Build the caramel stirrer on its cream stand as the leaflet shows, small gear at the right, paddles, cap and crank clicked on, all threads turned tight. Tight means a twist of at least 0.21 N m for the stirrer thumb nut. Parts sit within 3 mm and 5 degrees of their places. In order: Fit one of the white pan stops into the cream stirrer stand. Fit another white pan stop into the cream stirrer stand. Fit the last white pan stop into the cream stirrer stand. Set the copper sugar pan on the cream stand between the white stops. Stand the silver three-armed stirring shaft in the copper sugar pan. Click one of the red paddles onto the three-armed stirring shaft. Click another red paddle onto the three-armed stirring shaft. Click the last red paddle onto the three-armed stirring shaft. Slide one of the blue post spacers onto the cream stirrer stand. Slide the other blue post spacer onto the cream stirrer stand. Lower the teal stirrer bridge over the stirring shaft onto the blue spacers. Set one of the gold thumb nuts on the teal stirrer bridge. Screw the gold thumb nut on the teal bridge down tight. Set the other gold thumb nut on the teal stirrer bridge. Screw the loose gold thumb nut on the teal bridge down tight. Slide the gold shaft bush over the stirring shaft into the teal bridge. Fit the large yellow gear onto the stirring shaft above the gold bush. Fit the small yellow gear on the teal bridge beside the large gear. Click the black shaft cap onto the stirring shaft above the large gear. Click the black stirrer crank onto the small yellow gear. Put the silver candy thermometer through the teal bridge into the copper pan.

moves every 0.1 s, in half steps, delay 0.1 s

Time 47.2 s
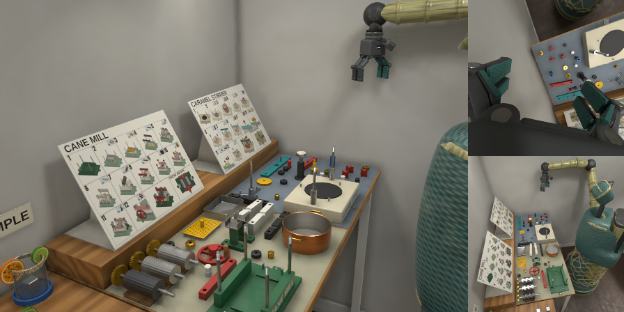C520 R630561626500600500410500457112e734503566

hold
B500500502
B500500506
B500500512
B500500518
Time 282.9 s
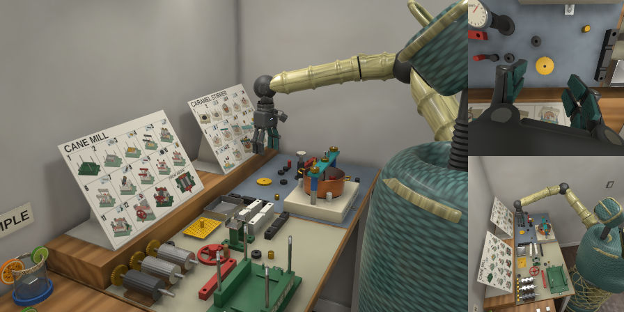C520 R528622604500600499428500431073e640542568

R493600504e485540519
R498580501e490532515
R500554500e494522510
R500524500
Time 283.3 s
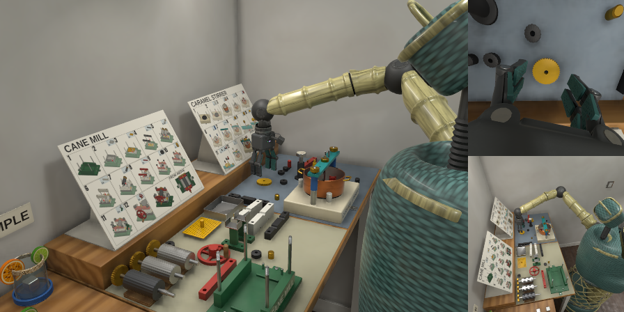C520 R527644606500600499428500431073e636552572

hold
hold
hold
R501510497
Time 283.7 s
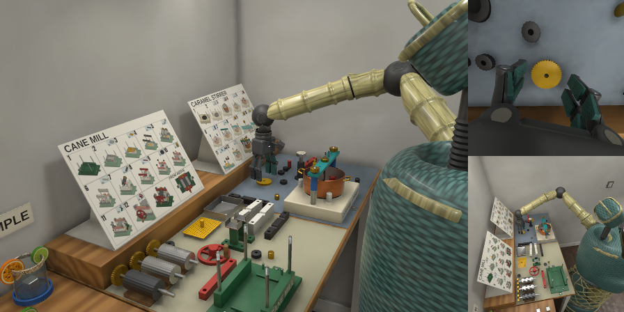C520 R527646606500600500428500431073e636552572

R503522496
R503526496
R501522497
R499512498
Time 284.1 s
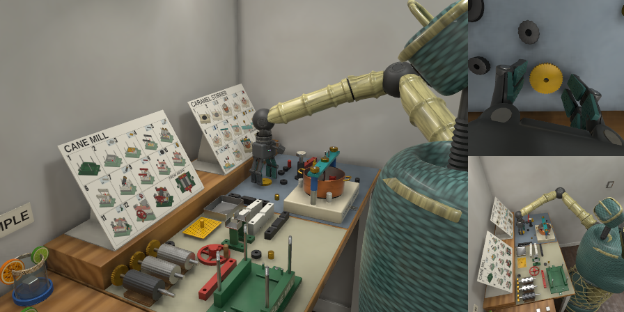C520 R527651605500600500428500431073e636553573

R500504500
hold
R500498500500500500474
hold
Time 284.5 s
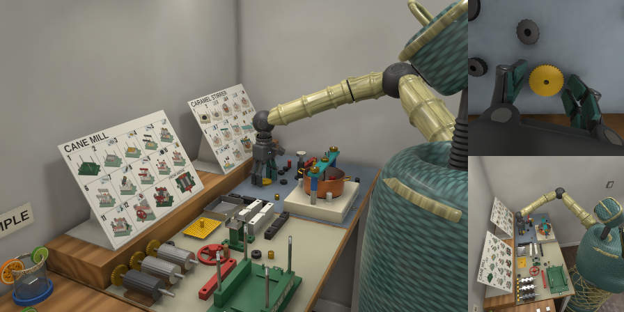C520 R527651605500600500428500431072e636553573

hold
hold
hold
hold
R499488498
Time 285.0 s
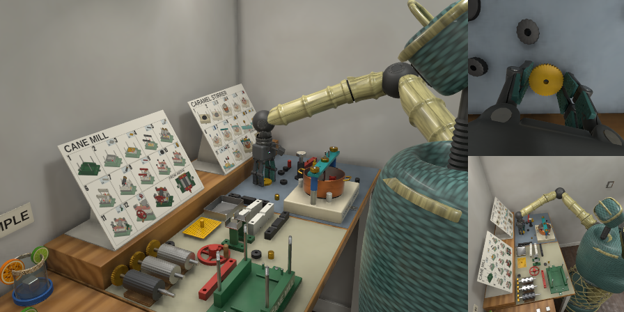C520 R527651605500600500428500431055e636553573

R499466498e507490496
R501438497500506500500e513478491
R504414495500514500500e514462483
R505398493500520500500e515452478
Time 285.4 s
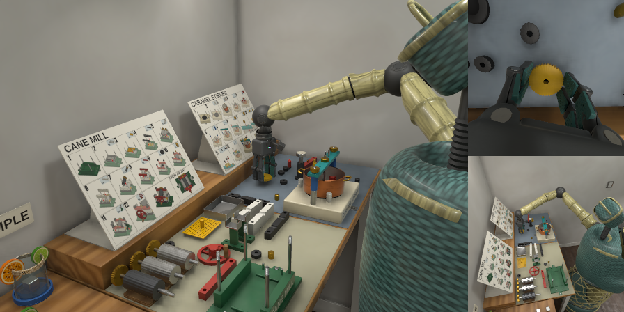C520 R527642605500600500426499433055e638548571

R509394488500520500500e519450476
R515398485500520500500e522450474
R520404482499520498500e525454475
R524414478499518498500e530458475
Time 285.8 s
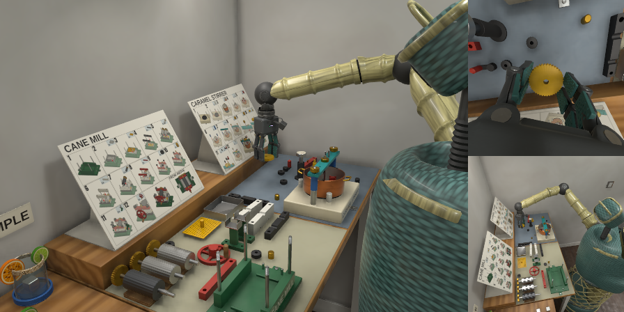C520 R530619602499600500416499445055e643538565

R529424470499518498500e535460477
R537436467500516500500
R541446462500516500500
R545460457499516498500
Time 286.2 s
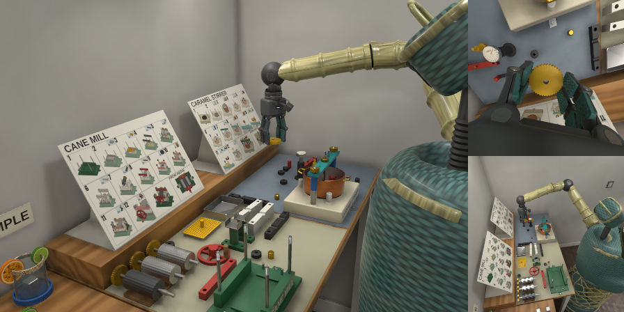C520 R537604596499600500410500456055e653529560

R550470453499514498500e555478479
R557482446499516498500e566484480
R569492438499518498500e575484475
R576496430499520498500e582486471
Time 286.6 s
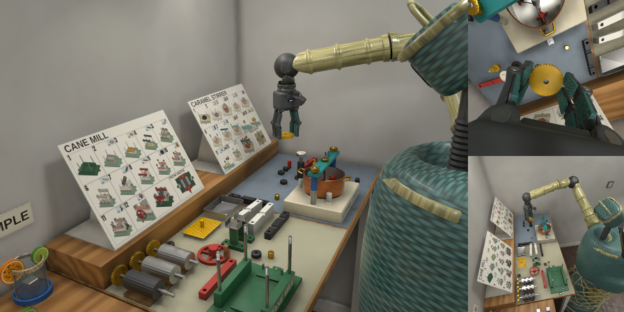C520 R549598585500600501405500468055e667524554

R577498424498522501500e586490470
R578504426497522499500e584494470
R576508430499520498500e578498472
R563512441499514498500e565502476
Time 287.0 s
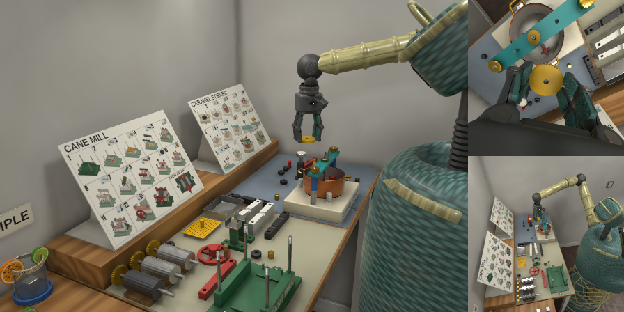C520 R566599569499600501401500484055e685523548

R547518456497508499500e547508486
R527516474e527508495
R510510490e509504500
hold
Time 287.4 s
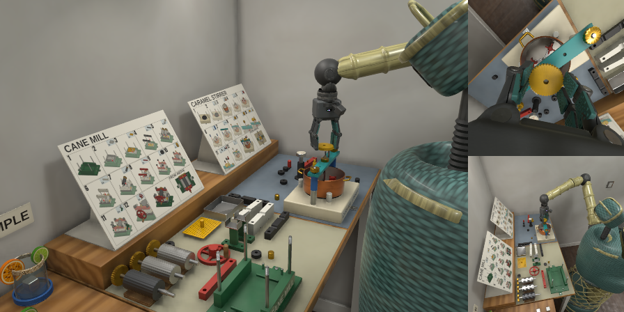C520 R575602561500600500401499489055e693524545

hold
hold
R500502500
R499506498
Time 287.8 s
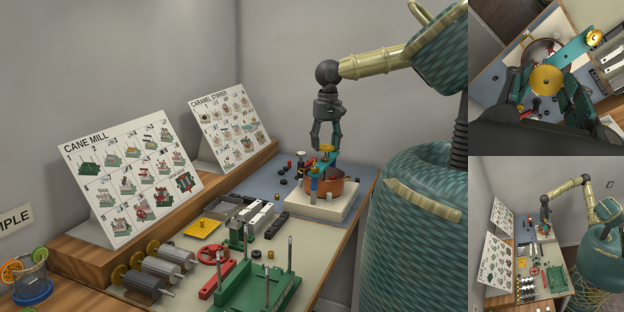C520 R575602561500600500401500489055e692524546

R499508498
R500510500
R500510500
R501510497
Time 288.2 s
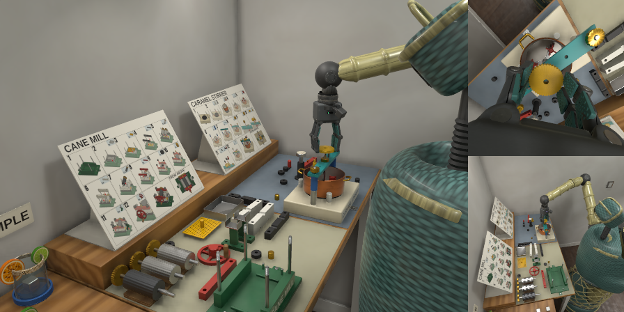C520 R575604561500600500401500489055e692524546

R499510498
R499510498
R500510500
R500510500
